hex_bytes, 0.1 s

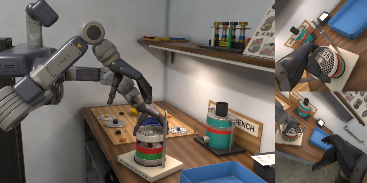R -25 234 846, 0 100 0, 97 0 25, 96, tips 15 -12 123, 21 106 124, 4 106 125, -13 107 122, -28 104 102. L 62 439 1077, 0 100 0, -99 0 -16, 96, tips 15 20 119, 22 -113 120, 4 -113 122, -13 -109 121, -28 -106 101. Base. Camera 589, 0 24 97, 100 -2 0

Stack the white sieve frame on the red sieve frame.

8008008008008008000008008008008008008008008008008008008008008008007F68018298147C3800000800800800800800800800800800800800800800800800800800800
